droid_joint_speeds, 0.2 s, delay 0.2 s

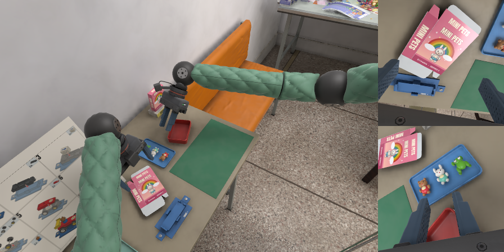R joints 44 10 -47 67 75 -77 -52, 855 117 92, -14 66 -73, 98 0 -19, 31. L joints 34 42 -40 95 64 -101 -130, 741 311 120, -17 -14 -98, 27 -96 10, 110. Torso joints 824. Base. Camera 324 415 764, 52 -40 -75, -67 -74 -7

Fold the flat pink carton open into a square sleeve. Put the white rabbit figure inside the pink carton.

[0.09, -0.17, -0.08, -0.31, 0.06, -0.02, -0.72, 0.71, 0.23, 0.11, -0.47, -0.04, -0.01, 0.06, -0.53, 0.00, -0.004, 0.000, 0.000, 0.00]
